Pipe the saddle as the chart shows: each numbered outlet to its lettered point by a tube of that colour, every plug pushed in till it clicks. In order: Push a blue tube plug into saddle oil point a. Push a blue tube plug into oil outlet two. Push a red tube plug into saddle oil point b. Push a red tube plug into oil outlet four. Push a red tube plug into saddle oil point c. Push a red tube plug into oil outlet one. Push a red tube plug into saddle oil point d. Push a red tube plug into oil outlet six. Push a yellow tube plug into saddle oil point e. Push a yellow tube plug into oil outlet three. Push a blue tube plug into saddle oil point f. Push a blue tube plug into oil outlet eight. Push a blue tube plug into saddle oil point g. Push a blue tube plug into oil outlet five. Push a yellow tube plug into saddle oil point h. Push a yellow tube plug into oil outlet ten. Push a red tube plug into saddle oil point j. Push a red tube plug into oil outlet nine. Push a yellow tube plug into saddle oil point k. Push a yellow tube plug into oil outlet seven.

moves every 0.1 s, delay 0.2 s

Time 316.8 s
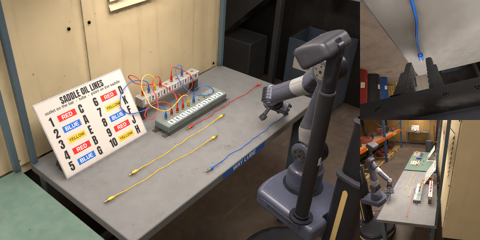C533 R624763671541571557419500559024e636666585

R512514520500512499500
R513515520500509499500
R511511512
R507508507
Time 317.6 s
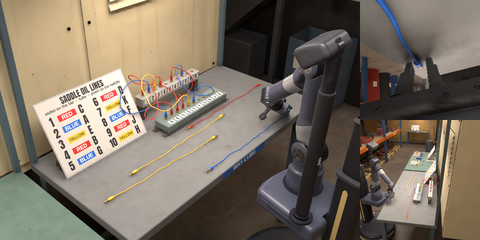C533 R630771679548571552427500568024e628667598

R501503500499500500476
hold
hold
hold
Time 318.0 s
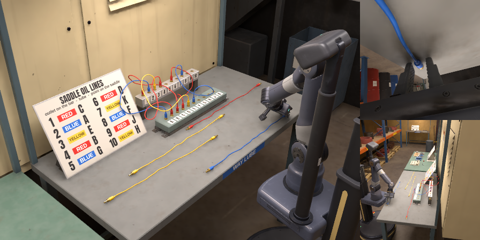C533 R630771679548570552427500568021e628667599

hold
hold
R499494501
R495484504499501501500
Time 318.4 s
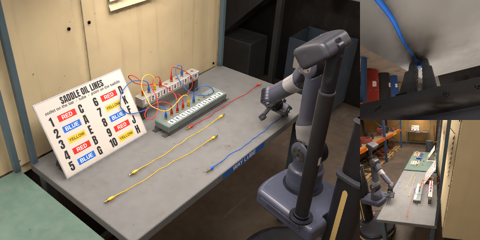C533 R629771679548570552427500568010e628667599

R482470508496505505500
R467462510492510509500
R454463510487515515500
R446469509484520521500
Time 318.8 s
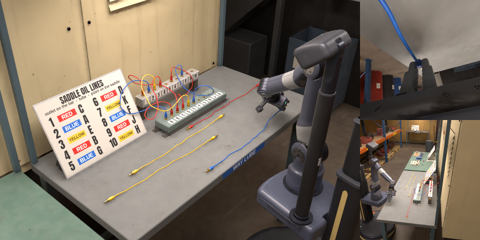C533 R624762682547575546431499572010e630667596

R441476507484522525500
R438479506486522526500
R438482505489522527500
R437485505490522528500
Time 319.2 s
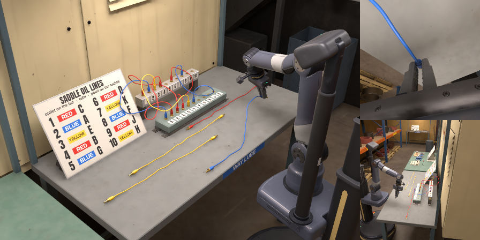C533 R600749685529595515455499589010e624668604

R437487505493522529500
R435489505496523530500
R434491505498524530500
R435494507500523530500
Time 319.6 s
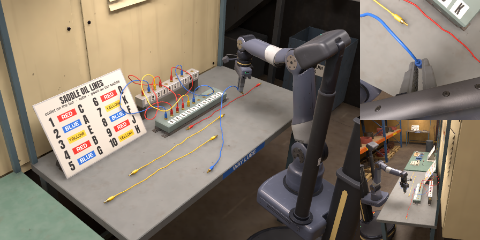C533 R571742687489599499486499599010e619671614

R435499509503523530500
R437504510505523528500
R449514511506520524500
R463522512506515519500
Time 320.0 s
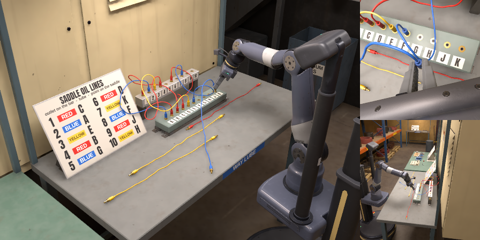C533 R542740690449585511520500598010e618672614

R480521509504509510500
R492516506501504503500
R498509503
hold
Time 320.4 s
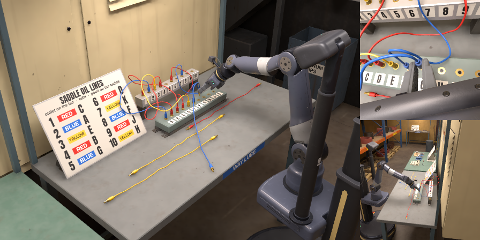C533 R528748694435571526537500593010e613673615

hold
hold
hold
hold
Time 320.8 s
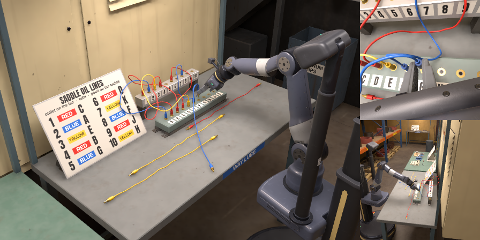C533 R527749694435571527538500593010e612674617

R502499499
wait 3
R501506499
R501512499
R501512499
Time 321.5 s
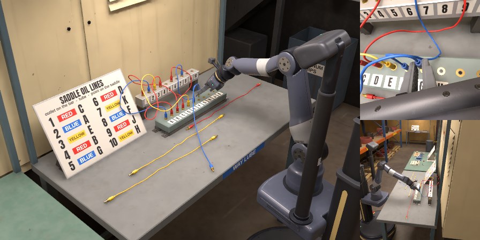C533 R528749694435571527538500593010e613674616

R501509500
R501508500
R501511499
R501516499499500498500
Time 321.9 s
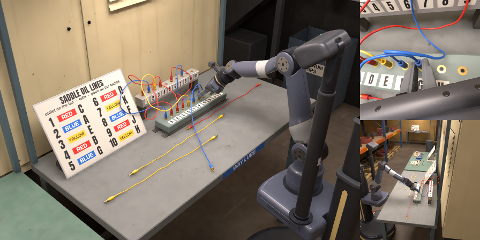C533 R528754694435571527538500593010e611674618

R500519500
R500523500498500495500
R500528500497500494500
R500527500
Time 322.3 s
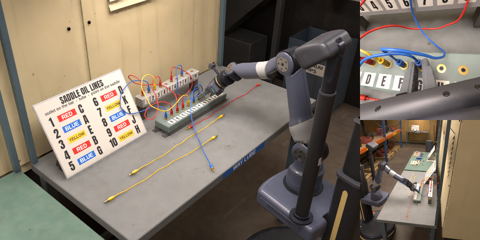C533 R528756694434570528538500593010e611675619

R500523500
R500514499498500497500
R501504499498500498500
R501500499499499499500
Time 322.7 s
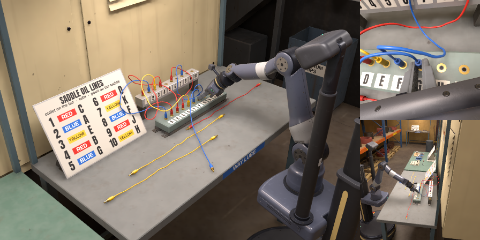C533 R528757694434570528538499592010e610675619

R501497499
R501496500
hold
hold
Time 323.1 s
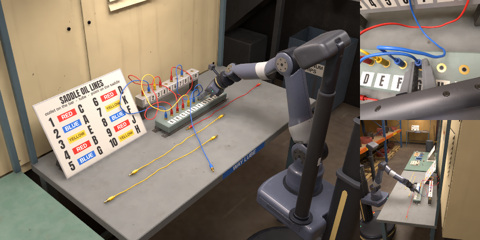C533 R528757694435571527538500593010e611675619

R501497499500500501510
R502497499500500501509
R507493497
R513489493500501500500
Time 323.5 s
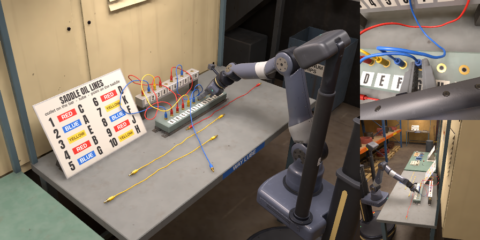C533 R528757694435571527538500593012e611675619

R521480482499502497500
R527474469496504493500
R526476457493508487500
R521482450490512482505
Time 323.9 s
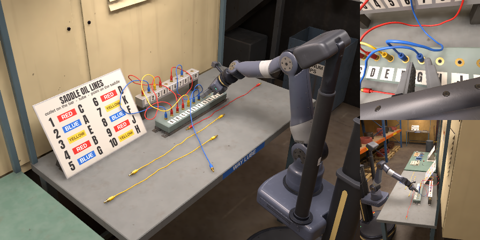C533 R533751690436572527539500592019e616672613

R516488446488515479500
R513491442486516478500
R509494440484516479500
R506498440483516480500
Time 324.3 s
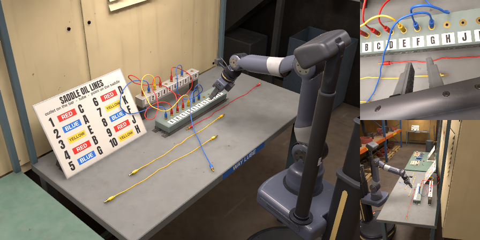C533 R542743670460588525554501584024e624667598

R502501440482515481500
R499504439481515482500
R495507440480515484500
R491510439478516484500
